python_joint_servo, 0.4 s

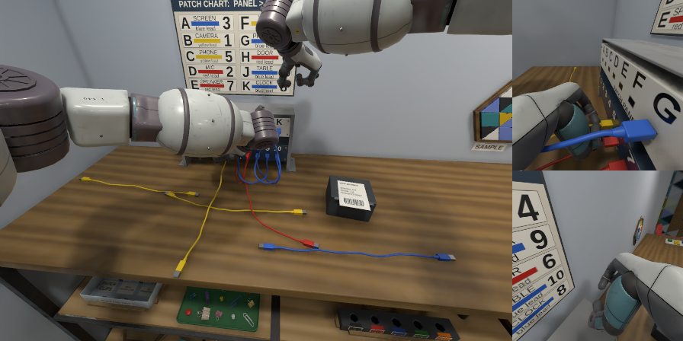R joints 155 27 -114 79 -111 87 -40, 975 -195 308, 53 9 -84, 17 -98 0, 14, tips 24 34 133, 26 83 135, 9 54 93. L joints 135 15 -111 83 -122 96 -14, 922 42 70, 55 -3 -83, -7 -100 -1, 0, tips 25 -48 133, 28 -64 135, 9 -56 79. Torso joints 292. Base. Head -5 34. Camera 261 -7 460, 83 -7 -56, -9 -100 0
right.servo_j([2.699, 0.469, -1.998, 1.384, -1.935, 1.519, -0.695])
right.gripper.move(0.014)
right.move_thumb(0.024, 0.034, 0.133)
right.move_index(0.026, 0.083, 0.135)
right.move_middle(0.009, 0.054, 0.093)
left.servo_j([2.354, 0.262, -1.933, 1.451, -2.125, 1.683, -0.237])
left.gripper.move(0.000)
left.move_thumb(0.025, -0.048, 0.133)
left.move_index(0.028, -0.064, 0.135)
left.move_middle(0.009, -0.056, 0.079)
torso.move(0.292)
base.move(0.000, 0.000, 0.000)
head.move(-0.086, 0.592)

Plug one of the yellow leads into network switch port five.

right.move_thumb(0.024, 0.033, 0.133)
right.move_index(0.025, 0.083, 0.135)
left.servo_j([2.362, 0.275, -1.930, 1.484, -2.118, 1.702, -0.224])
left.gripper.move(0.020)
left.move_thumb(0.024, -0.029, 0.135)
left.move_index(0.025, -0.088, 0.135)
left.move_middle(0.009, -0.054, 0.092)
head.move(-0.085, 0.592)
